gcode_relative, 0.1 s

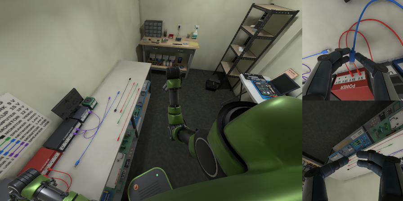R 584 -383 1201, 27 12 -96, -39 92 0, 16, tips 0 -17 130, 12 16 131, -12 16 131. L 336 528 955, 11 -4 -99, -42 90 -8, 10, tips 0 13 145, 12 -13 147, -12 -14 146. Base. Head -24 50. Camera 104 -31 1756, 58 -26 -77, -41 -91 0

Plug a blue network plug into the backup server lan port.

T1 G91 G1 X0.0 Y0.0 Z0.0 A0.0 B0.0 C0.0 S15.9
T2 G91 G1 X-6.1 Y19.8 Z-0.4 A0.2 B0.2 C5.9 S0.0
